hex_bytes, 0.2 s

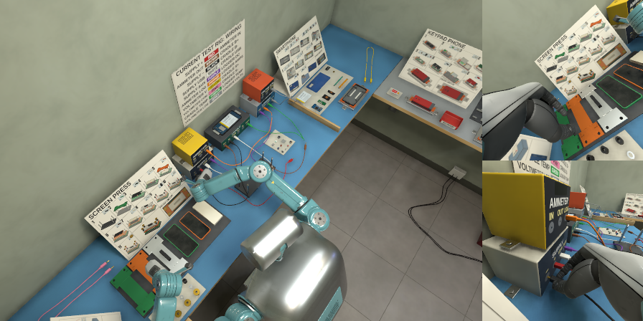R -220 1432 804, -45 81 37, 64 0 77, 0, tips 16 37 124, 16 57 125, 7 45 63. L -302 1250 291, 2 100 3, 81 0 -58, 11, tips 15 -28 124, 15 -65 126, 6 -43 74. Base. Camera 1474, -1 85 53, 100 1 0

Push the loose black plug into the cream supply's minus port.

8027F97FD800800800FFA800800800800800800800800800800800800800800800E26800800800800800800800800800800800800
